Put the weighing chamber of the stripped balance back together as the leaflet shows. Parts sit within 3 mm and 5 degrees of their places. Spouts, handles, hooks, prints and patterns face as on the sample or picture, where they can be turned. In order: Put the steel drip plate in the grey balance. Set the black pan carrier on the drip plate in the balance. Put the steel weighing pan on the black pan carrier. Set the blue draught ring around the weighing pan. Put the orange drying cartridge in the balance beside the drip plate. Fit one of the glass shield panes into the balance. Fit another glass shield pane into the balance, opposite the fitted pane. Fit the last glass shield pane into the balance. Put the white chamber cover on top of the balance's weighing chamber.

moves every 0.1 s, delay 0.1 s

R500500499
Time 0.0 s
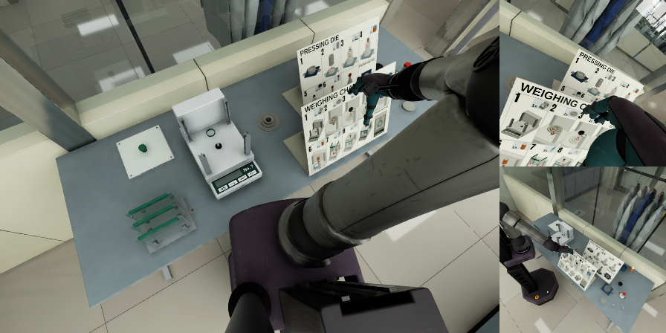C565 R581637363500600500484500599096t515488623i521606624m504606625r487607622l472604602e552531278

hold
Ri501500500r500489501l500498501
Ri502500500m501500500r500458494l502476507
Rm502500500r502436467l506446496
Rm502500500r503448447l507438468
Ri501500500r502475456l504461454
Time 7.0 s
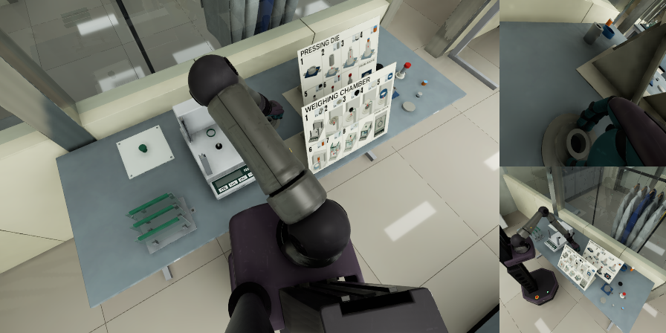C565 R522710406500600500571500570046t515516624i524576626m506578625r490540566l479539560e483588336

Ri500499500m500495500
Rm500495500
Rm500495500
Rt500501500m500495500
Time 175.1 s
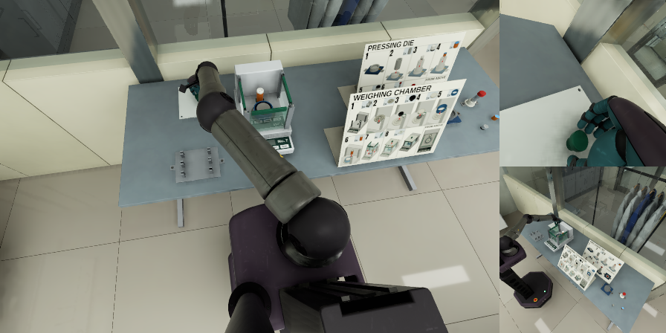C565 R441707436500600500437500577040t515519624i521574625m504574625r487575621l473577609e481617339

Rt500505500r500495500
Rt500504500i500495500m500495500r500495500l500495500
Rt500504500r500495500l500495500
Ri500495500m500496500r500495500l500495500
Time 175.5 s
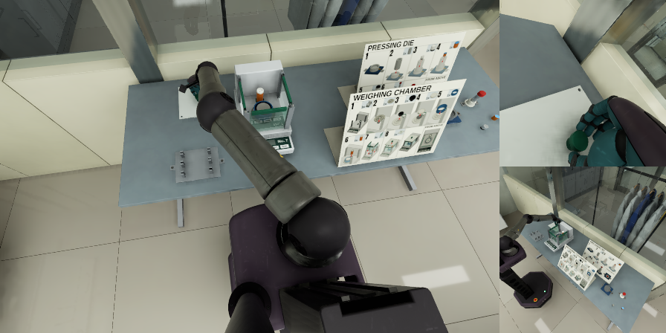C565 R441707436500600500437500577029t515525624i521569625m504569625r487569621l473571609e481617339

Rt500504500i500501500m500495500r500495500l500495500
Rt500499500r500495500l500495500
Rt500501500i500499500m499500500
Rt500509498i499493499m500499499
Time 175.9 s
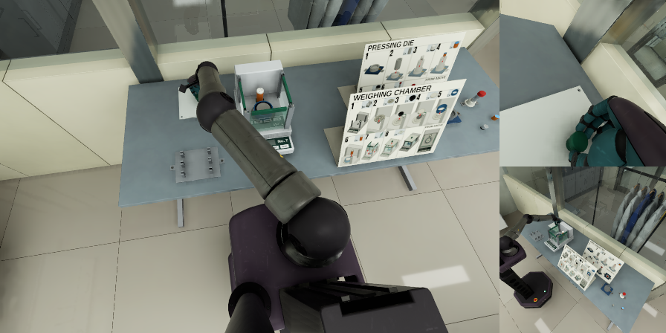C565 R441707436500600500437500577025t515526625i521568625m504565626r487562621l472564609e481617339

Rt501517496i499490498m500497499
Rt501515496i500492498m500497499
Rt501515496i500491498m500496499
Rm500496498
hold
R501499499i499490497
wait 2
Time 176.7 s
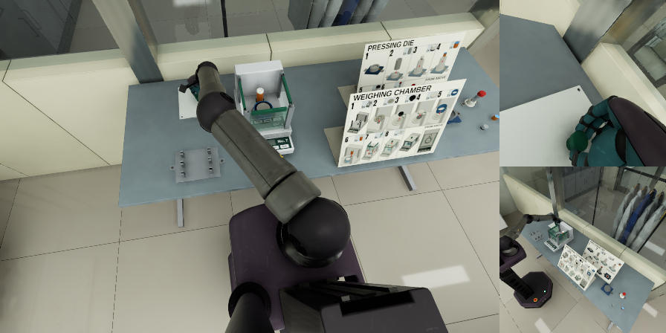C565 R441707436500600500437500577022t515528624i521566626m504564625r487561621l472562609e481617339

R501490499
R501480499
R501463499t502516495
R502449499t502518495i500489497m501496499
R505437498t502520493i499488496m501495498
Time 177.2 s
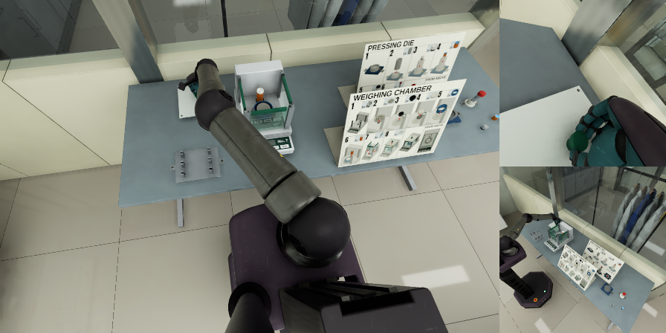C565 R441703436500600500437500577022t515528624i521566626m504564625r487561621l472562609e480613339

R507431497t502520493i499487496m501494498e495456488
R510428495t502522493i499485496m500492498r500498500l500499500e496454485
R514428492t502521493e497455485
R519429491
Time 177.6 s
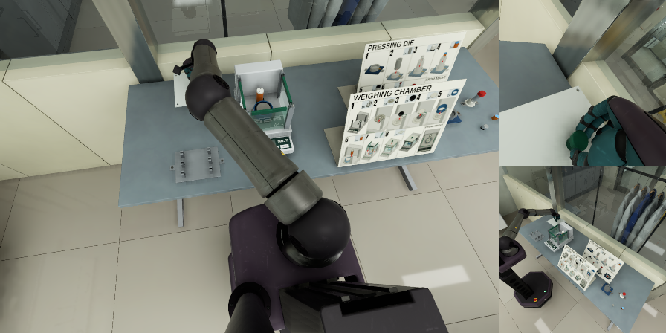C565 R442683435500600500437500577022t515529624i521567626m504565625r487560621l472562609e478598335

R524431488
R531435486
R538440483
R544446480499500500500
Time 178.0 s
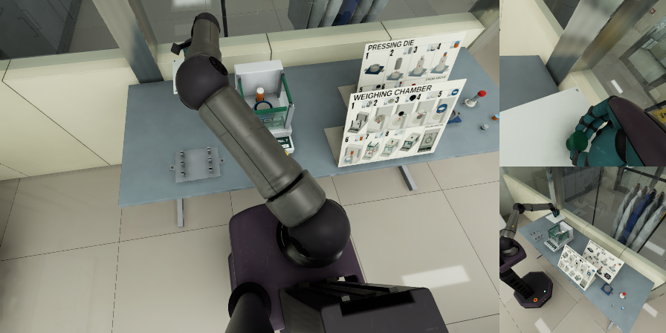C565 R449661432500600500437499577021t515529624i521566626m504564626r487559621l472561609e480582329

R550453477e515455479
R556462474e517458479
R560470472
R563478471
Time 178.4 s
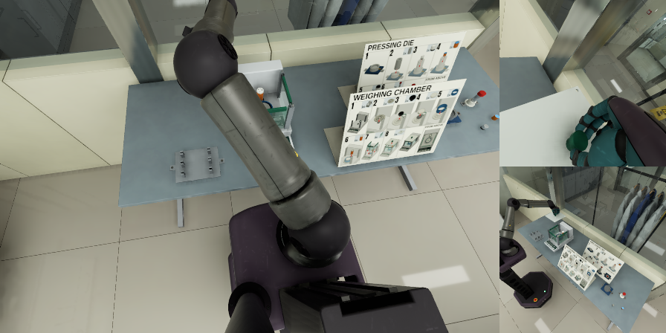C565 R464646426499600500437500578021t515529624i521566626m504564626r487559621l472561609e485567323

R565483471
R566487470e526471486
R566489470499501500500e525474487
R566490470e525477488
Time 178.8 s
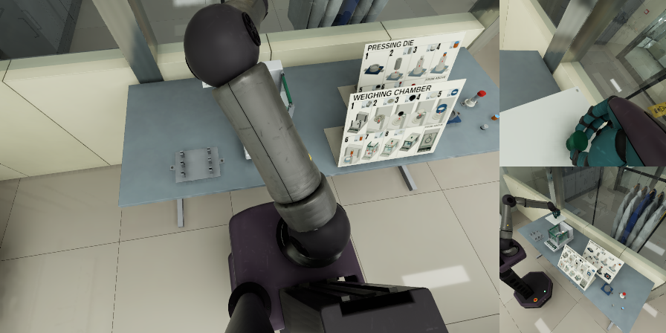C565 R484640417499600500437500578021t515529624i521566626m504564626r487559621l472561609e493555317

R565493470e526479490
R563503472e525485496
R556515474e521491502
R541526481e514500510
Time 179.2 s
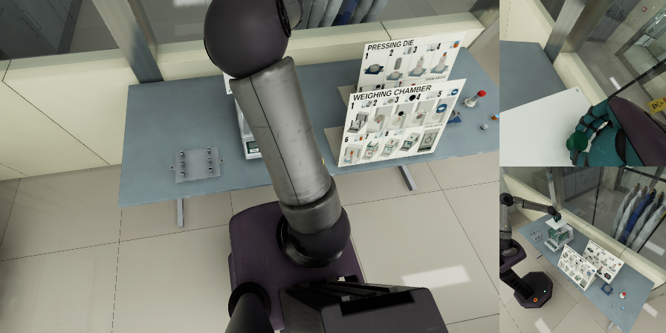C565 R504638408499600499438500578021t515529624i521566626m504564626r487559621l472561609e501547314

R525532488
R512530494
R505525497
R503515498
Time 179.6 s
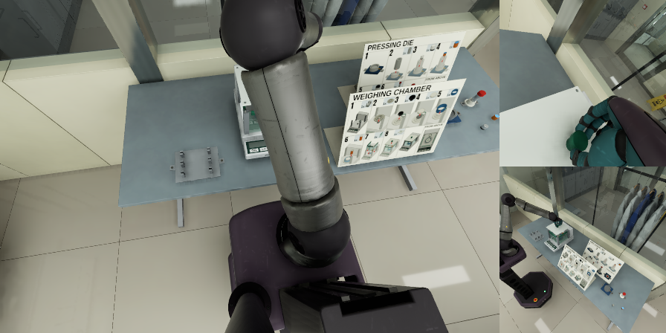C565 R514647404499600499437500578021t515529624i521566626m504564626r487559621l472561609e504548317

R502507498
hold
Rt503521493m501492496
hold
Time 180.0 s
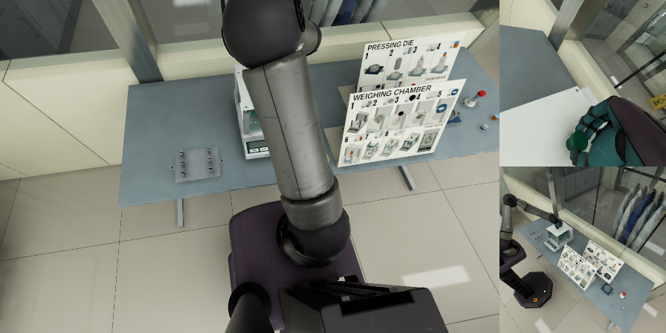C565 R515651403499600499437501578021t515529624i521566626m504564626r487559621l472561609e505549319

hold
R501500499501500500500
R501502498502501501500
R501504498503501502500
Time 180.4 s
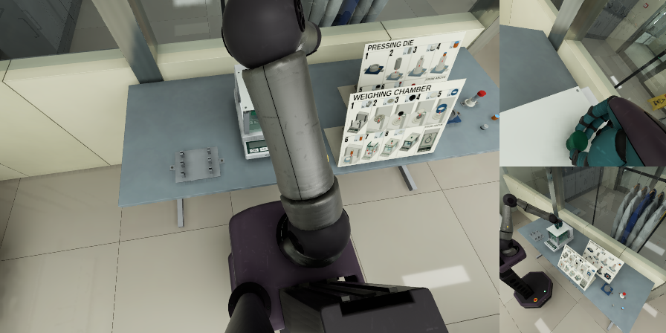C565 R515651403500600499438501578021t515529624i521566626m504564625r487559621l472561609e505549319

R501505498503501502500
R501505498
R501505499501501501500
R501505499
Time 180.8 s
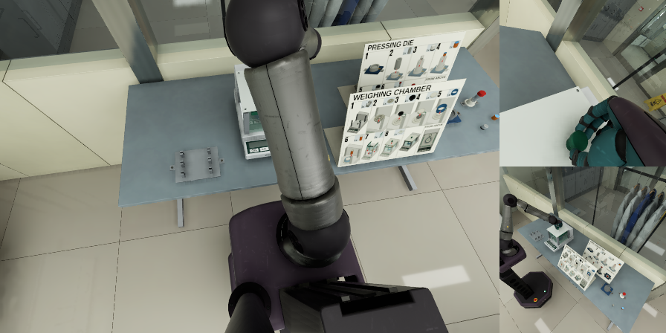C565 R514653403498600502438497579021t515529624i521566626m504564625r487559621l472561609e506549319

R501506499
R501506499
R501506499
R501504499
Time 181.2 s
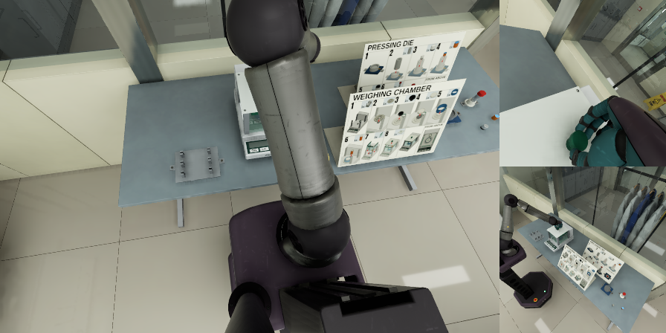C565 R514655403497600502439497579021t515529624i521566626m504564625r487559621l472561609e506550320

R501502499
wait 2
R501501499t501516496i499488497m500494498
Rt500505499i500496499m500498499
Rt500499500i500501500m500501500r500501500l500501500
Rt500497500i500503500m500503500r500504500l500504500
Rt500495500i500505500m500505500r500506500l500506500
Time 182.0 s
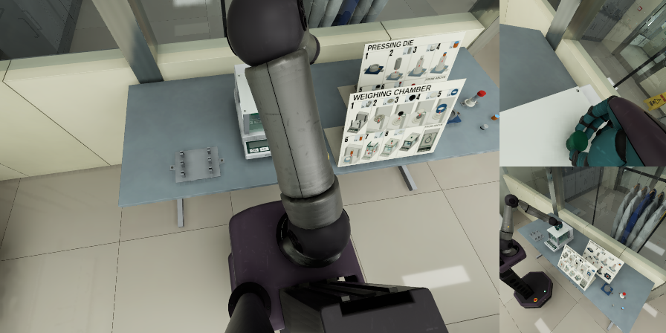C565 R515657403497600502439497579023t515528624i522567626m504565625r487559621l472561609e506550321

Rt500492500i500507499m500509500r500511500l500511500
Rt500494500i500505499m500507500r500511500l500511500
Rt500497500i499502500m500503500
Ri499499500r500504500
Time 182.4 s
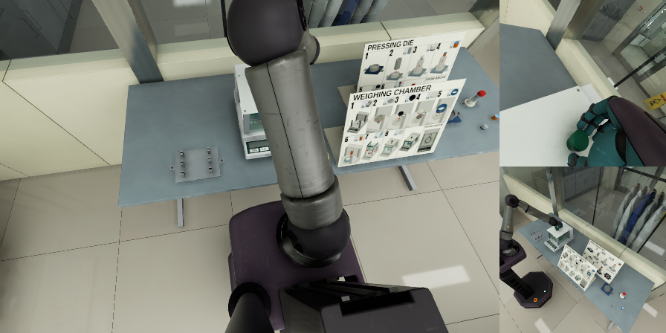C565 R515657403497600502439497579038t515521624i522574625m504573625r487569621l472572609e506551321

hold
Ri500499500
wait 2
R501491499t500489500i500512500m500512500r500512500l500512500
R501481498t500477500i500524500m500522501r500522500l500522497
R501465495t500471499i500530499m500531500r500530500l499526493e500486480
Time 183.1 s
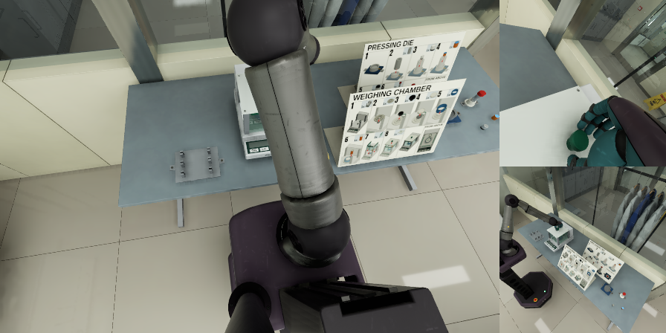C565 R515657403497600502439497579041t515519624i521575626m504575625r487575622l472578609e506550321

R502454490t500477498r500522500l500518493e501480471
R505448477i500510498m500513499l500508496e506473459
R507449464r500505500l500503498e512469449
R509456453e518468443
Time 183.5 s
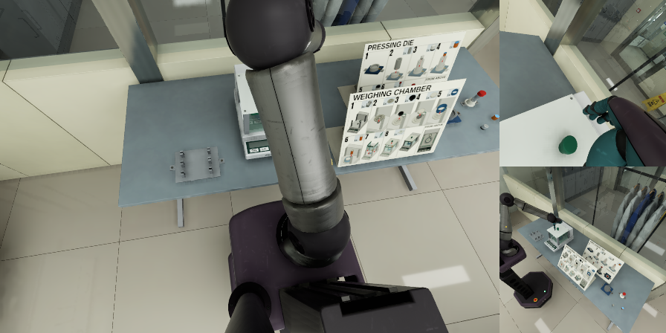C565 R515644401498600502439497579096t515489623i521605625m504605626r487605622l472604602e507544313

R509466449e522471443
R508476455e522477452
R506484465e519484463
R504491479
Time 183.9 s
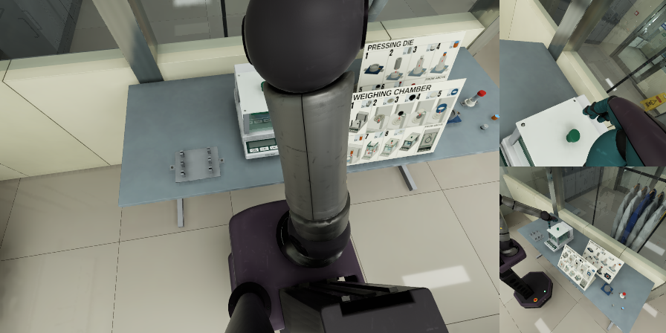C565 R517632386497600503439496579096t515488623i521604625m504606625r487607622l471605602e513535295

hold
hold
R501499498
hold
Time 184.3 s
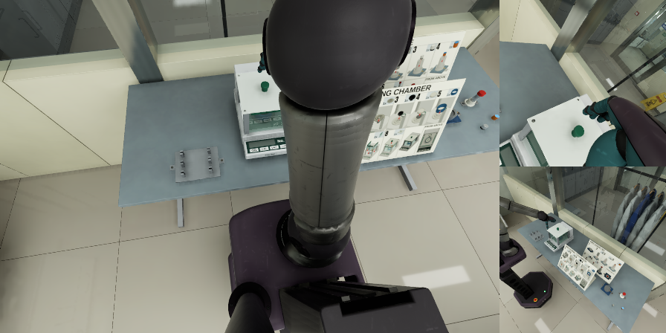C565 R518630381497600502439497579096t515488623i521604625m504606625r487607622l471605602e516532290

hold
hold
hold
hold
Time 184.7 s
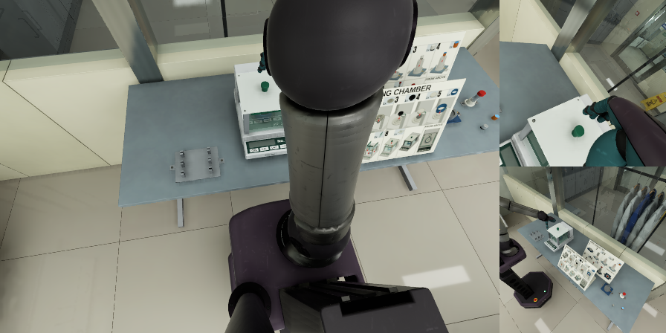C565 R518630381497600502439497579096t515488623i521604625m504606625r487607622l471605602e516532289

hold
hold
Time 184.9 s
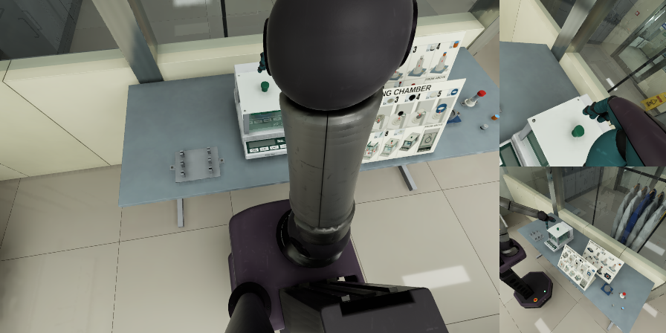C565 R518630381497600502439497579096t515488623i521604625m504606625r487607622l471605602e516532289

hold
hold
hold
hold
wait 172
done
